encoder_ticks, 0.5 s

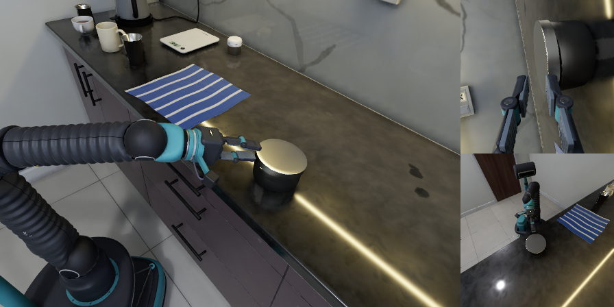R joints 88 -17 99 32 31 56, 142 -498 96, 31 -90 -31, -10 29 -95, 21. Torso joints 64. Camera -330 -454 539, 72 0 -70, 6 -100 6
3048,1853,3172,2414,2402,2691,21,64

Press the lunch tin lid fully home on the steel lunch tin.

3002,2040,2885,2191,2668,2904,0,64
